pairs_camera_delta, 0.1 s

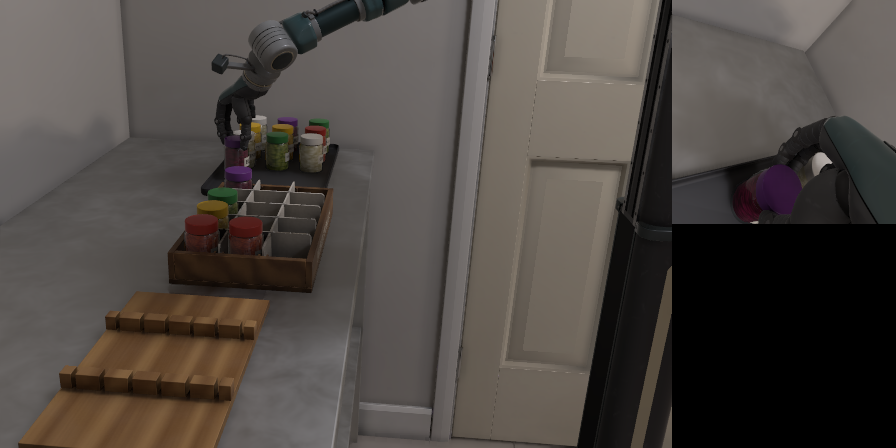R -201 -168 1442, -4 93 37, -65 -30 70, 39, tips 15 18 124, 24 72 125, 6 73 125, -10 40 63, -21 39 56. Base. Camera 446, 3 -93 -36

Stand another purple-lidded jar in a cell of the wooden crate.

position x=+2 y=-36 z=-14 rotation rx=+0.0 ry=+0.0 rz=+0.1 grip=-15 thumb thumb_x=+1 thumb_y=+15 thumb_z=-3 index index_x=-1 index_y=-7 index_z=-1 middle middle_x=+0 middle_y=-7 middle_z=-2 ring ring_x=+0 ring_y=+0 ring_z=-3 little little_x=+0 little_y=+0 little_z=-2 | base forward=+0 left=+0 turn_left=+0.0
